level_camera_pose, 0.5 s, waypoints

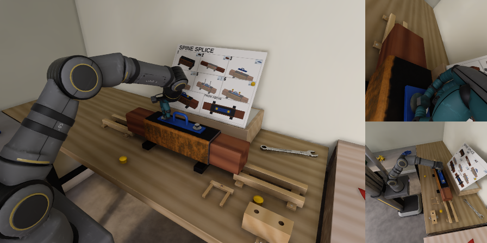R -74 395 755, 0 100 0, -36 0 93, 7, tips 14 25 91, 15 53 92, 6 36 62. Base. Camera 1348, -1 48 88, 100 2 0
R481599439500600500464500593007t500500500i500500500m500500500 B500500500

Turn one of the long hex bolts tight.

R482598439500600499536501593000t501506496i501493496m500500496
